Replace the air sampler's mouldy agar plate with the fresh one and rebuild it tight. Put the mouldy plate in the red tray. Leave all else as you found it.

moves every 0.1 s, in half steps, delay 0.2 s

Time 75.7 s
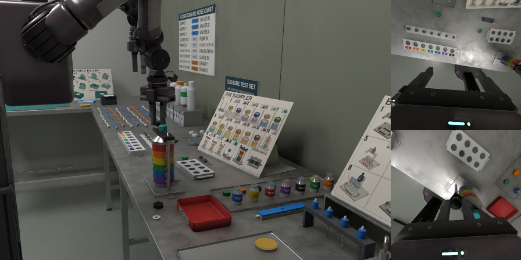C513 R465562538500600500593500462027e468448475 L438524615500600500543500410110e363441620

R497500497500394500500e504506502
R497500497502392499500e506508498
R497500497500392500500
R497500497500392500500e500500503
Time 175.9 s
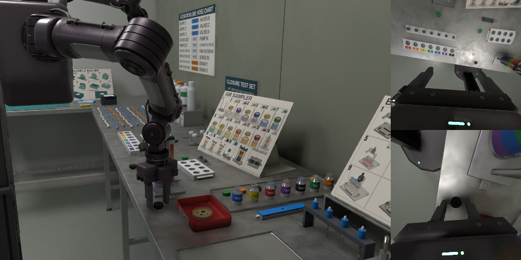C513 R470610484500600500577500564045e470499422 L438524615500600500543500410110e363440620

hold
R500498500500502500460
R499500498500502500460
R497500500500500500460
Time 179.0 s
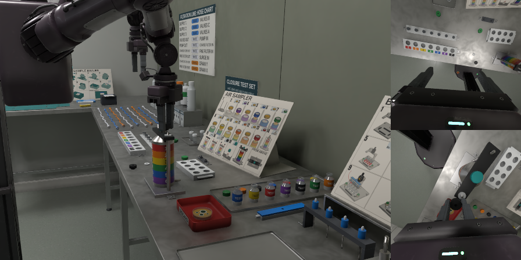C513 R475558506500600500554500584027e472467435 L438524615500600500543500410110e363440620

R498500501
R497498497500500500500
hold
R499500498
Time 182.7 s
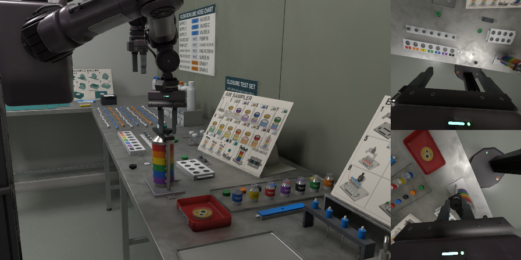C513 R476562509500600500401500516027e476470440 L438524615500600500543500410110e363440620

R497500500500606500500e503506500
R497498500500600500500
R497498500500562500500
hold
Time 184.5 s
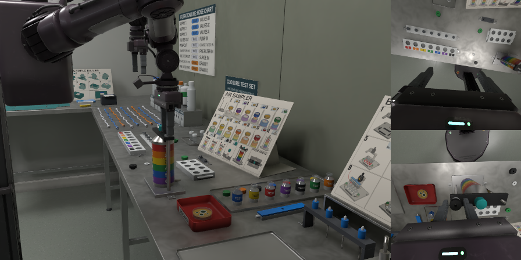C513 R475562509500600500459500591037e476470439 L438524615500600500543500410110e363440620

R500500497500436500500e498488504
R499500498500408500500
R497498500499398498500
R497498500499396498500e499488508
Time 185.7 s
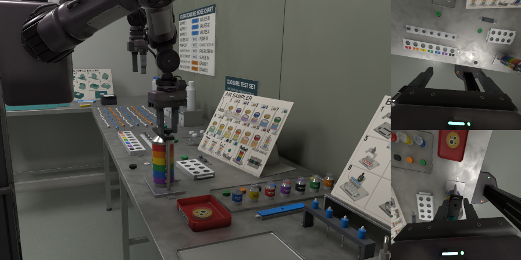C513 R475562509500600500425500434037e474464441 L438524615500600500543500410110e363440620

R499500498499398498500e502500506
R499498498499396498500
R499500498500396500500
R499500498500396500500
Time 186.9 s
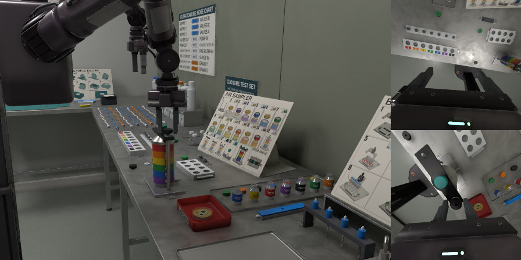C513 R475562509500600500600500499037e473462442 L438524615500600500543500410110e363440620

R499498498500398500500e503506500
R497498500500398500482
R499500498500396500500
R497500497500404500500
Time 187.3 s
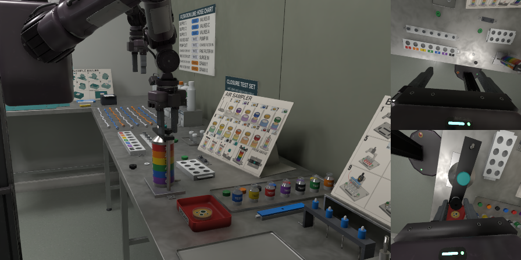C513 R476562509500600500570500571037e473462442 L438524615500600500543500410110e363440620

R497498500500442500500
R499498498500488500500
R497498497500542500500e501500502
R497498497500586500500
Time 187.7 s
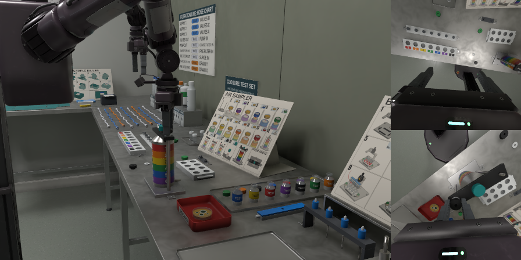C513 R476562509500600500513500599026e473461442 L438524615500600500543500410110e363440620

R497498497500604500500
R497498497500608500490
R497496497500608500500e504510499
R497496497500606500500
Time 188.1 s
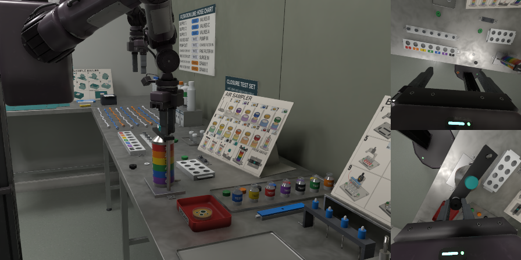C513 R476563509500600500561500579026e474463441 L438524615500600500543500410110e363440620

R497496497500606500500
R497496497500606500500e504510499
R497496497500606500500
R497496497500606500500
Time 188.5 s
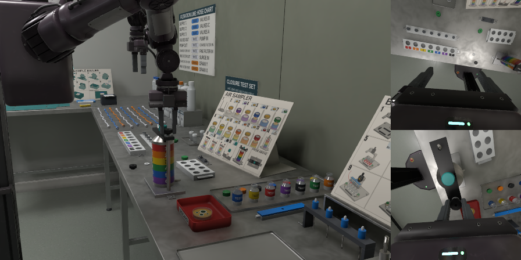C513 R476563509500600500600500508026e474466440 L438524615500600500543500410110e363440620

R497496497500606500500e504510502
R497496497500608500500
R497496497500608500500
R497496497500606500500e498492504
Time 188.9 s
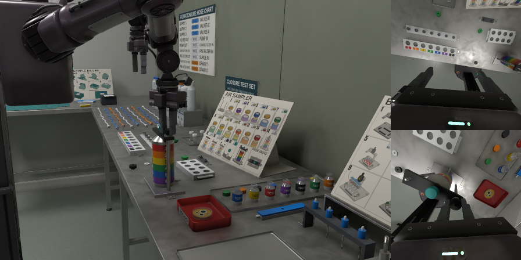C513 R476563509500600500574500433026e475469440 L438524615500600500543500410110e363440620

R497496497500606500500e497484505
R497496497500606500500
R496496498500606500500e504508502
R496496498500606500500e503502503
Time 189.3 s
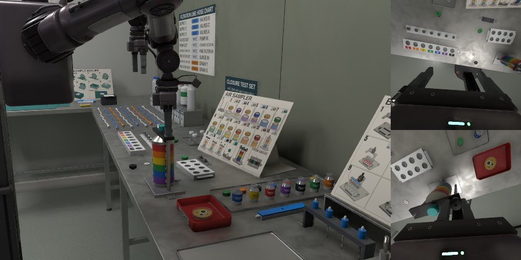C513 R476563509500600500501500400026e475469440 L438524615500600500543500410110e363441620

R496496498500608500500e498486507
R496496498500608500500
R496496498500606500500
R497496497500606500500e503508500
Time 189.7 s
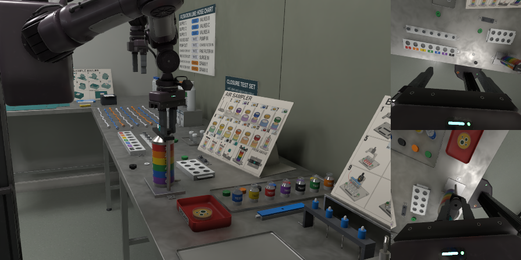C513 R476563509500600500427500432026e475468440 L438524615500600500543500410110e363440620

R497496497500606500500e498488507
R497496497500606500500e498488507
R497496497500608500500
R499496498500608500511e504510502
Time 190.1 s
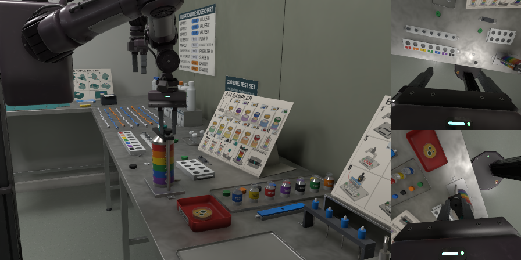C513 R476563509500600500400500507026e475469440 L438524615500600500543500410110e363440620

R499496498500606500500
R499496498500598500500e503508500
R496496498502560499500
R497498500500520500500
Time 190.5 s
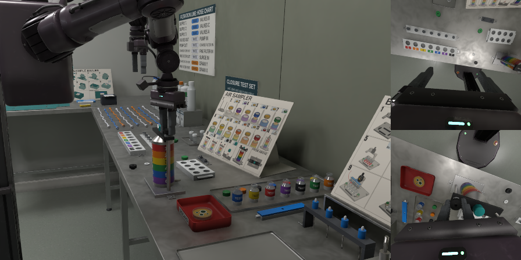C513 R476563509500600500438500578030e476470439 L438524615500600500543500410110e363440620

hold
R499500498500500500500
hold
hold
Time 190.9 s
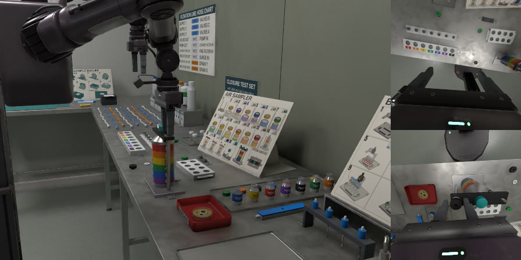C513 R475562509500600500461500592037e476471439 L438524615500600500543500409110e363441620

hold
R499498498500454500500
R499498498500408500500e499490506
R497498500500394500500
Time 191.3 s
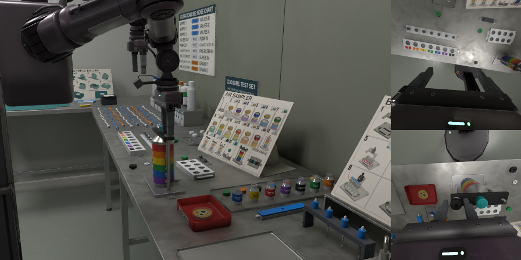C513 R475562509500600500456500590037e476471439 L438524615500600500543500410110e363441620

R497500500500394500500e498488507
R499500498500394500500
R499498498502394499500
R499498498500394500500e498486507
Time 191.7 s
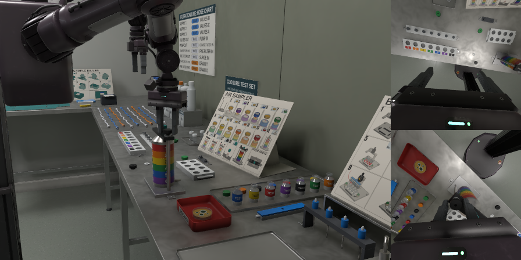C513 R475562509500600500405500530037e475469440 L438524615500600500543500410110e363441620

R499498498500394500500
R499498498500394500500e496484508
R497500500500394500500
R497498500500394497500
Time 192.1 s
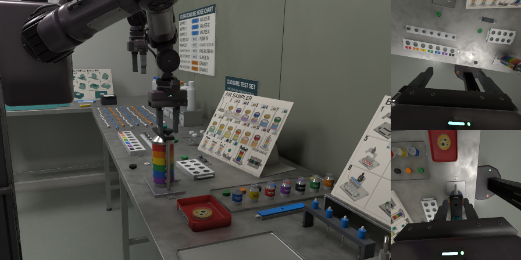C513 R476562509500600500413500451037e474466440 L438524615500600500543500410110e363440620

R497498497502394499500e495486507
R497500497500394500500
R499500498500394500500
R499498498500392500500e503502503
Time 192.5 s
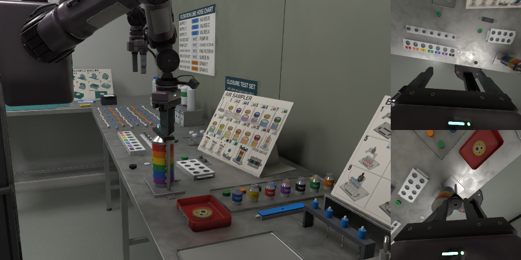C513 R476562509500600500477500403037e473463441 L438524615500600500543500410110e363440620

R499498498500394500500
R499498498500394500500
R497498500502394499500
R497498500502394499500e503510497
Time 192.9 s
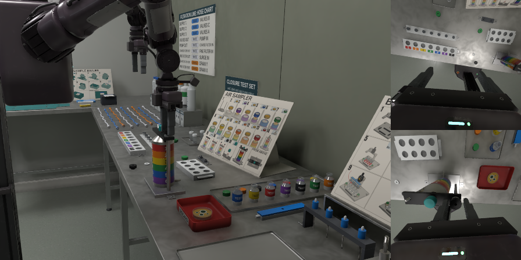C513 R476562509500600500556500417037e473462442 L438524615500600500543500410110e363440620

R497500497500394500500
R499500498500392500500
R499498498500394500500
R499498498499394498500e504506502
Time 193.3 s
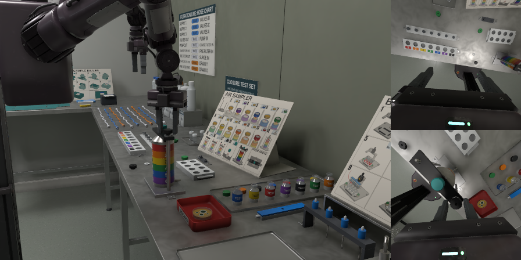C513 R475562509500600500599500485037e473462441 L438524615500600500543500410110e363440620

R497500500500394500500
R499500498500394500500
R499498498500394500482
R497498500500394500500
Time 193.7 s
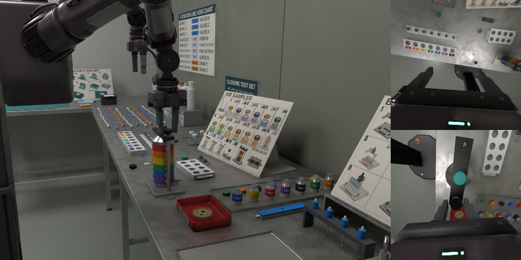C513 R475562509500600500578500562037e473462441 L438524615500600500543500410110e363440620

R499498498500400500500
R497500497500438500500
R497500497500488500500
R499500498500544500500
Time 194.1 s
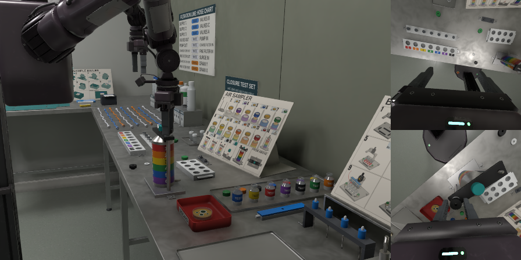C513 R476562509500600500514500599036e473460442 L438524615500600500543500410110e363440620

R497500497500586500500
R497500497500604500500e506512501
R497500497500606500500
R497500497500606500490
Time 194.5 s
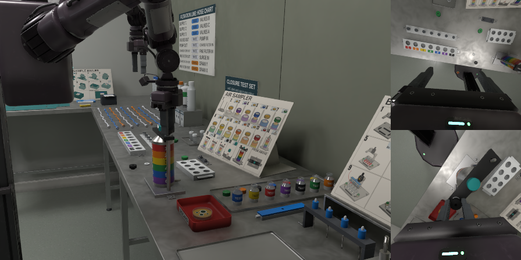C513 R476562509500600500553500585027e473462441 L438524615500600500543500410110e363440620

R497500497500608500500
R497500497500608500500e506510501
R497500497500606500500
R497500497500606500500
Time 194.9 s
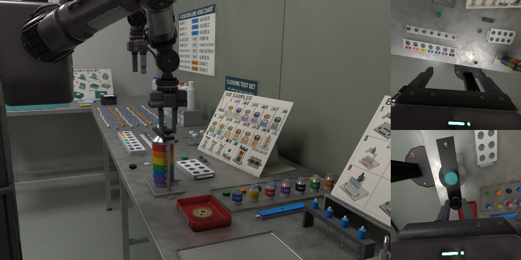C513 R476562509500600500598500518027e474465440 L438524615500600500543500410110e363440620

R497500497500606500500
R497500497500606500500e504512502
R497500497500606500500
R497500497500606500500e503508500
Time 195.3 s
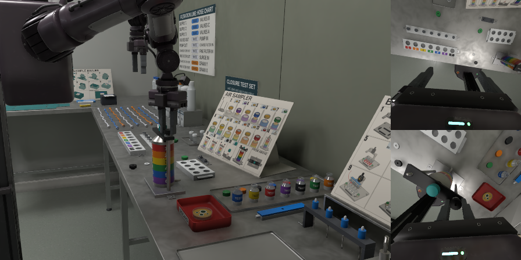C513 R476562509500600500581500441027e475468440 L438524615500600500543500410110e363440620

R497500497500606500500e503504503
R497500497500608500500e499492506
R497500497502608499500
R496500498502606499500e502504499
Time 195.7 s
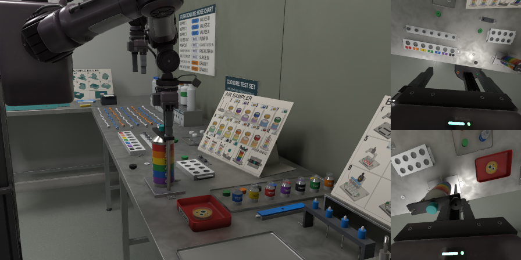C513 R476562509500600500511500401027e475470439 L438524615500600500543500410110e363440620

R496498498500606500500
R496498498500606500500e500492503
R496498498502606499500e498490504
R496498498502606499500
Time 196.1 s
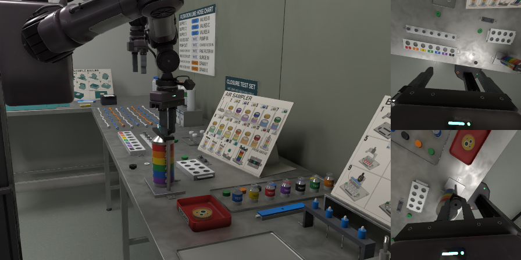C513 R476562509500600500434500425027e476470439 L438524615500600500543500410110e363440620

R496498498502608499500e503510500
R496498498502606499500e501502502
R497498500502606499500e498490504
R499498498502606499500
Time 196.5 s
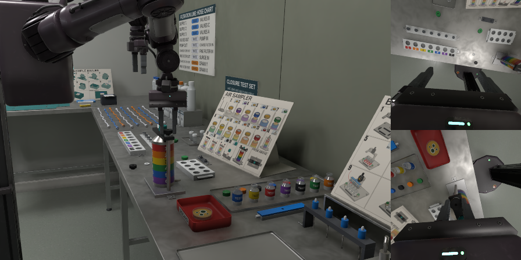C513 R476563509500600500400500497027e475470440 L438524615500600500543500410110e363440620

R499498498500606500510e503506500
R499498498500608500500
R499498498502600499500
R499498498502560499500e501504502
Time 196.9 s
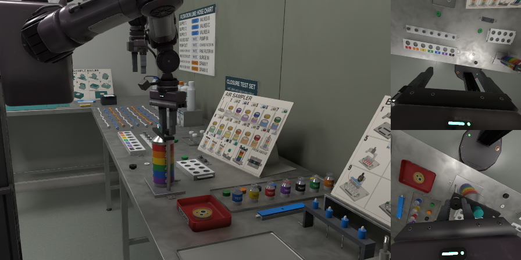C513 R476563509500600500430500571027e475469440 L438524615500600500543500410110e363441620

R496498498500520500500
R497498500
hold
hold
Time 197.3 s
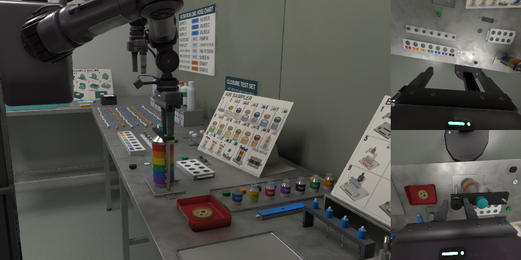C513 R475562509500600500461500592037e476471439 L438524615500600500543500409110e363440620

hold
R497500497500454500500
R497500497500408500500
R499498498500394500500e498486507
R497498500500394500500
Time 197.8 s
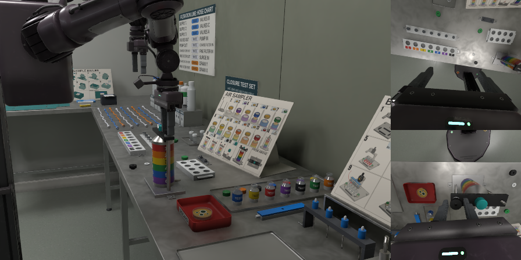C513 R475563509500600500448500585037e476470439 L438524615500600500543500410110e363440620

R497500500500394500500
R499500498500394500500e498486507
R499498498502394499500
R499498498502392499500
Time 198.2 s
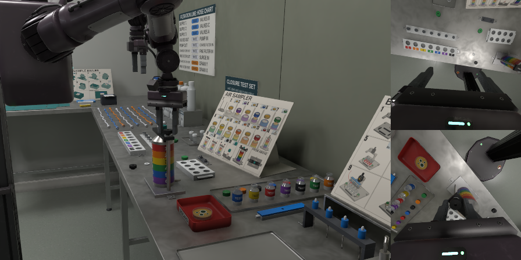C513 R475563509500600500402500520037e475468440 L438524615500600500543500410110e363440620

R499498498500392500500e498486510
R499498498499394498500
R499500498499396498500
R496500498500394500500e496486508
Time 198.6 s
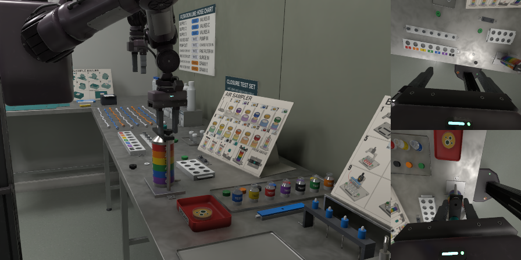C513 R476562509500600500419500441037e474465440 L438524615500600500543500410110e363440620

R497498500500394500500
R499498498500394500500
R499500498500394500500e503506500
R499498498502394499500
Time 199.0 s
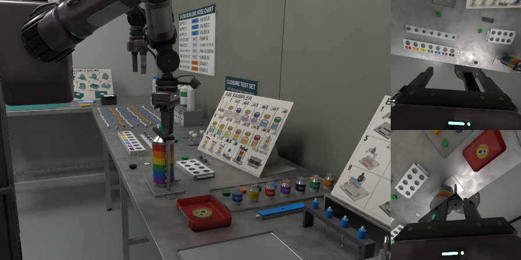C513 R475562509500600500487500401037e473462442 L438524615500600500543500410110e363440620

R499498498500394500500
R497500497500392500500
R499500498500394500500e503506500
R499498498500394500500
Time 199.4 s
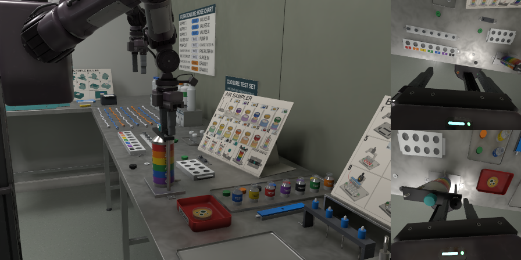C513 R476562509500600500564500423037e473462442 L438524615500600500543500410110e363440620

R499498498500394500500
R497498500500394500500e503502500
R497498500500394500500
R499500498500394500500
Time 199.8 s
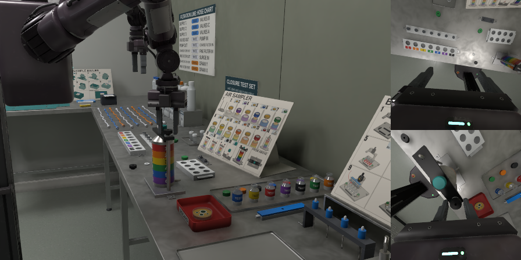C513 R476563509500600500600500495037e473462442 L438524615500600500543500410110e363440620

R499500498500392500500
R497498497500394500482e503508497
R497498497500394500500
R499500498500402500500
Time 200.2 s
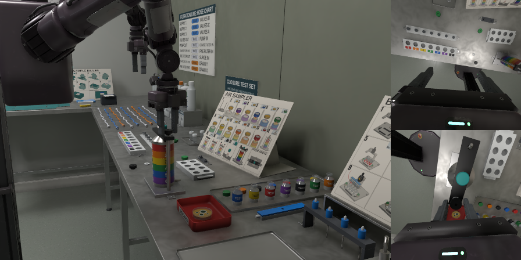C513 R476563509500600500571500570037e473461442 L438524615500600500543500410110e363440620

R497500500500440500500
R497500500500486500500
R497500497500542500500
R497500497500586500500
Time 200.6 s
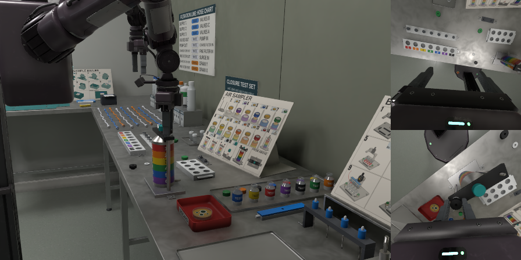C513 R476563509500600500513500599027e473462442 L438524615500600500543500410110e363440620

R497500497500604500500e506512501
R497500497500608500490
R497500497500608500500
R497500497500606500500
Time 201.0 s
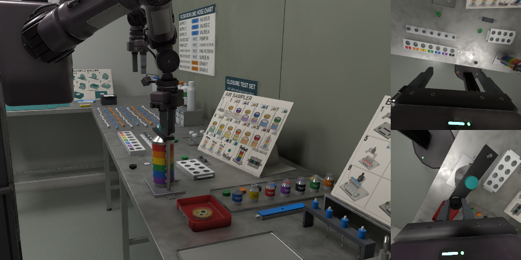C513 R476563509500600500561500579026e474464441 L438524615500600500543500410110e363440620

R497500497500606500500e504510499
R497500497500606500500
R497500497500606500500
R497500497500606500500e504510499
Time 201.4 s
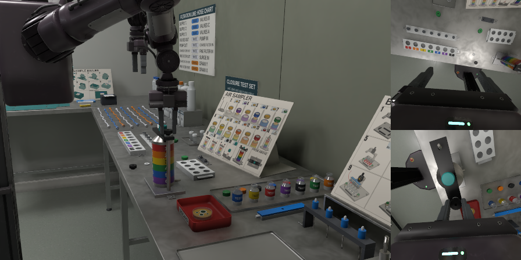C513 R476563509500600500600500508026e475467440 L438524615500600500543500410110e363440620

R497500497500606500500
R497500497500608500500
R497500497500608500500e501500502
R497500497502606499500e497486505
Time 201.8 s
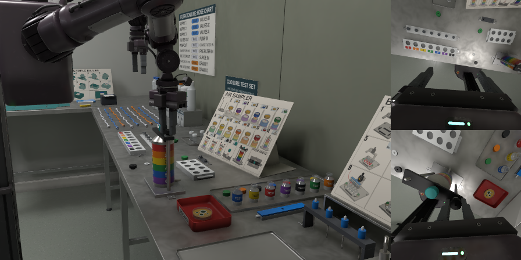C513 R476563509500600500574500433026e475469440 L438524615500600500543500410110e363440620

R497500497502606499500
R497500497500606500500
R497500497500606500500e503504503
R497500497500608500500e498486507
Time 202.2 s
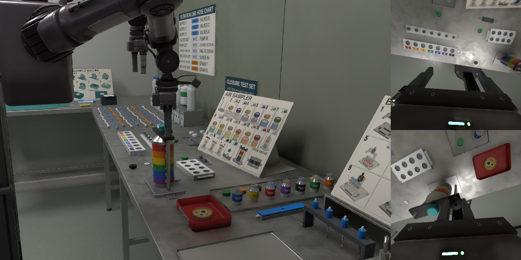C513 R476563509500600500501500400026e475469439 L438524615500600500543500410110e363440620

R497498497500608500500
R497498497500606500500e503506500
R497498497502606499500
R497498497502606499500e500496503
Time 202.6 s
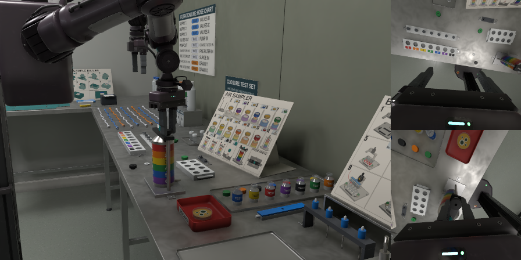C513 R476563509500600500427500432026e475469440 L438524615500600500543500410110e363441620

R497498497500606500500e498486507
R497498497500606500500
R497498497500606500500e503508500
R497498497500606500511
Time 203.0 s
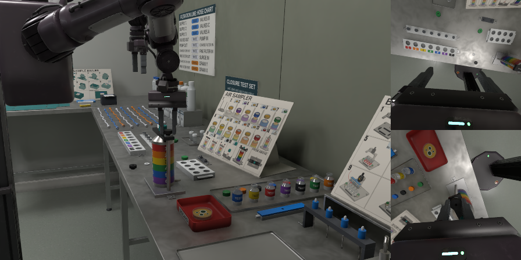C513 R476563509500600500400500507026e475469440 L438524615500600500543500410110e363440620

R497498497500608500500
R497498497500600500500e504510502
R499498498502560499500
R498500501502520499500
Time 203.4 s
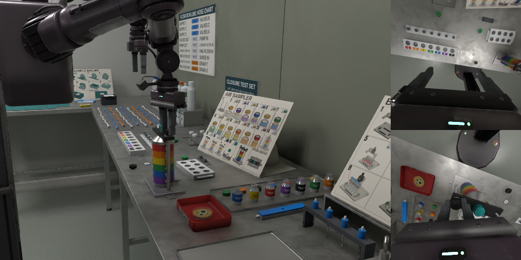C513 R476563509500600500438500578030e476471439 L438524615500600500543500410110e363441620

hold
hold
R499498498
hold
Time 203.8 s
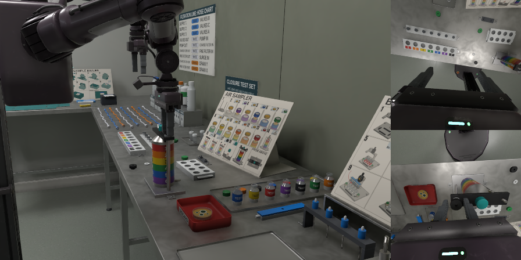C513 R475563509500600500461500592037e476472439 L438524615500600500543500410110e363440620

hold
R499498498500454500500
R499498498500408500500e498488507
R497500500500396500500
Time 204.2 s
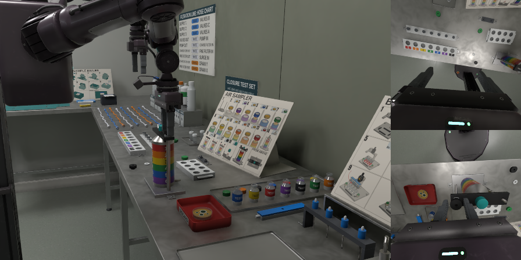C513 R475563509500600500456500590037e476472439 L438524615500600500543500410110e363440620

R497500500500394500500
R499498498500392500500e498486507
R497498497500394500500
R496498498499394498500
